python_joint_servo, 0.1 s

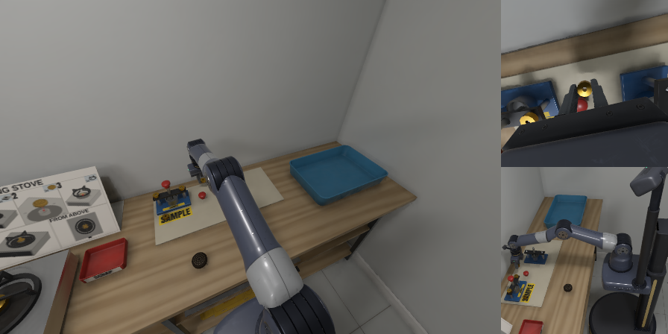R joints -6 76 26 0 69 1, 762 72 78, 16 1 -99, 9 -100 0, 27. Torso joints 574. Base. Camera 20 120 759, 70 -30 -65, -39 -92 0
arm.servo_j([-0.103, 1.323, 0.454, -0.006, 1.201, 0.014])
arm.gripper.move(0.027)
torso.move(0.574)
base.move(0.000, 0.000, 0.000)

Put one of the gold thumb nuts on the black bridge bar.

arm.servo_j([-0.071, 1.296, 0.480, 0.028, 1.206, -0.193])
arm.gripper.move(0.017)
base.move(0.000, 0.000, -0.001)
